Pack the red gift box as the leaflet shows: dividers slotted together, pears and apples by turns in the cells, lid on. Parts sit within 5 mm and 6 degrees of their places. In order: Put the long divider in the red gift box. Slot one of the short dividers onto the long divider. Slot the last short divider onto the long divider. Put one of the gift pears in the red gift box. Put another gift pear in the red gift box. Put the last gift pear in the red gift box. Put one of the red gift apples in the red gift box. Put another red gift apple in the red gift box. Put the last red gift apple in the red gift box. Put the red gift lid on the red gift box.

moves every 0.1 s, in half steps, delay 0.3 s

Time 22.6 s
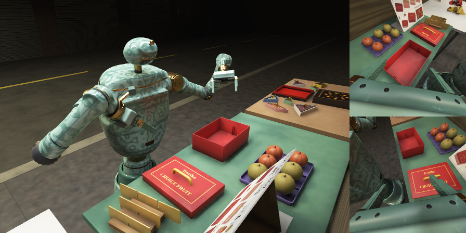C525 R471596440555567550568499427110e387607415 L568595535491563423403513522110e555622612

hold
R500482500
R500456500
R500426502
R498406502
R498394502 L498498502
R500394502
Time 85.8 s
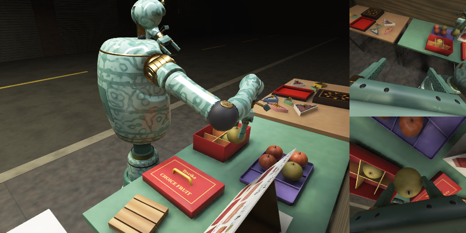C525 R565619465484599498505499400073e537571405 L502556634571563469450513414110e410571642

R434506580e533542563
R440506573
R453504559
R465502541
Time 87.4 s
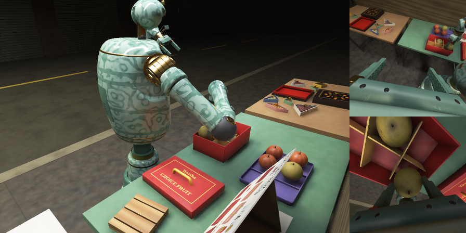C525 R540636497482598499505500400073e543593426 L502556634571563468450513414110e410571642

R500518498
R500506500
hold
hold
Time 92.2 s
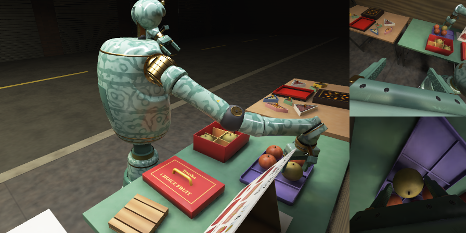C525 R620647435497598517400498493085e550582425 L502556634571563469450513414110e410571642

R500500500500500500494
hold
R498498500502500500494
hold
R500498500500500498500
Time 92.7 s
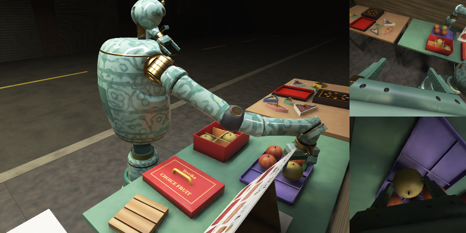C525 R620647435497598517400498493079e550582425 L502556634571563469450513414110e410571642

R500498500500500498494
R500496500500500500500
R500496500500500500494
hold
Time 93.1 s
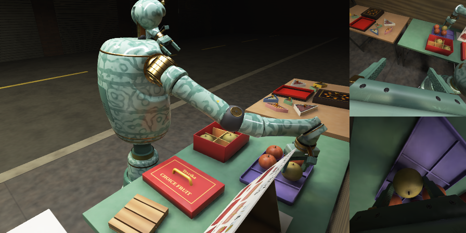C525 R620648435497598518400498493076e549582425 L502556634571563469450513414110e410571642

R498498500500500500504
hold
R500482500
R500454500
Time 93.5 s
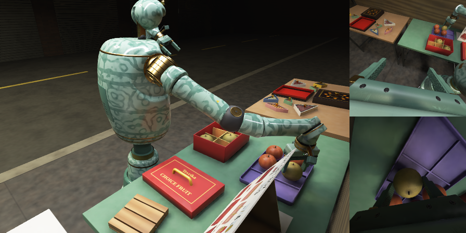C525 R620647435498598518400499493073e549582425 L502556634571563469450513414110e410571642

R500422500
R498398500
R492392512
R479400534
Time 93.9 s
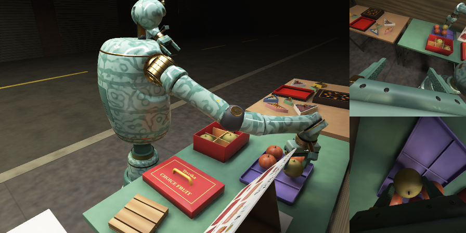C525 R620642435497598517400499493073e549581423 L502556634571563468450513414110e410571642

R467426561
R454460583
R446488597
R444498603
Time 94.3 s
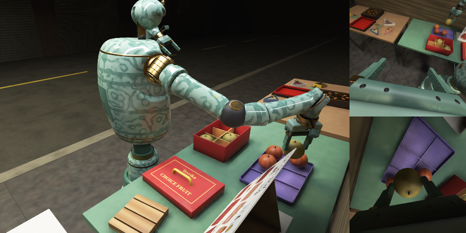C525 R617621440498599517400499493073e548574417 L502556634571563469450513414110e410571642

R444502605
R444502605
R444502603
R444502603
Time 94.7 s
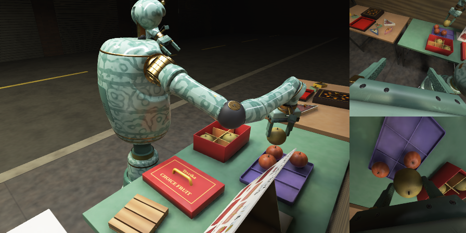C525 R606618460498599517400499493073e545574414 L502556634571563469450513414110e410571642

R444502603
R444502603
R444502603e521526551
R444504601e521528557
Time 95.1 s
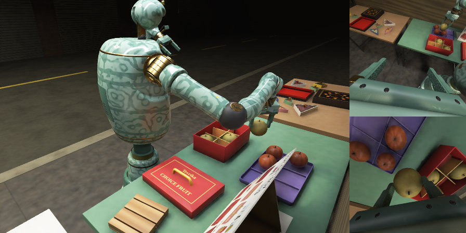C525 R595619481498599517400499493073e547576418 L502556634571563469450513414110e410571642

R444504601e521524563
R446504601500502500500
R448506597
R450506589
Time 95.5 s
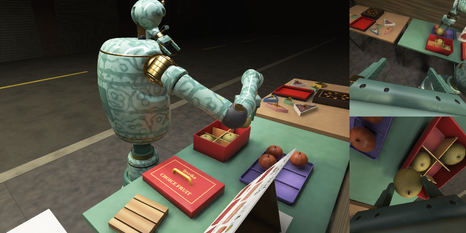C525 R583620503498599517400500493073e552581428 L502556634571563469450513414110e410571642

R458504575
R467502557
R477502535
R490500516
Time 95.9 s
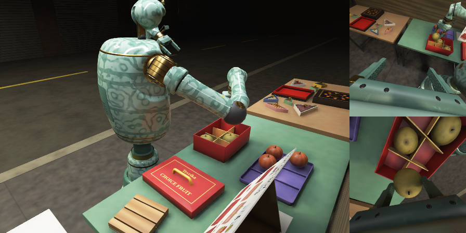C525 R572622523499599517400500494073e556585443 L502556634571563469450513414110e410571642

hold
hold
hold
hold
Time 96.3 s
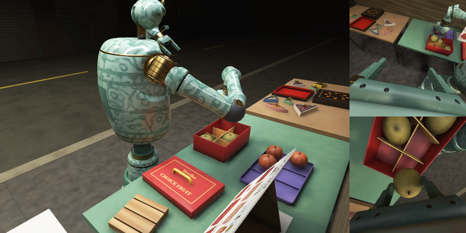C525 R569622529499599517400500494073e557586450 L502556634571563469450513414110e410571642

R496514496500498498500e490518498
R494534494
R494556494
R498568498
R500574502
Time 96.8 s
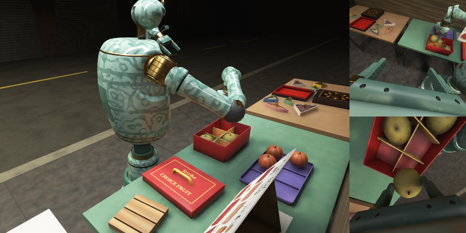C525 R569623529499599517400500494073e556587450 L502556634571563468450513414110e410571642

R502570504
R502554502
R500538500
R500520500
